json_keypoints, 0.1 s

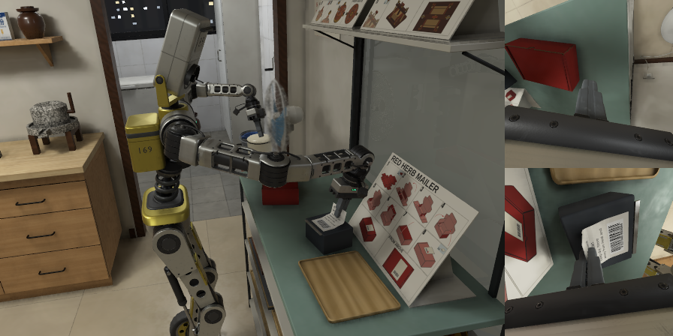R 527 -316 103, -27 11 -96, -95 -17 25, 0. L 418 325 191, 14 -38 -91, 50 82 -27, 0. Base. Camera 51 -1357 754, 17 90 -39, 98 -21 -6
{"right": {"points": [558.7, -329.1, 217.6, 536.5, -313.9, 100.3, 517.1, -317.3, 105.3]}, "left": {"points": [400.7, 370.9, 300.6, 422.5, 333.0, 188.4, 412.5, 316.5, 193.8]}, "base": [0.0, 0.0, 0.000]}

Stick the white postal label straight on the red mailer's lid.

{"right": {"points": [558.6, -329.3, 217.5, 536.2, -314.1, 100.2, 517.1, -317.4, 105.1]}, "left": {"points": [400.6, 370.8, 300.7, 422.4, 332.9, 188.5, 412.4, 316.4, 193.9]}, "base": [-0.1, 0.0, 0.000]}
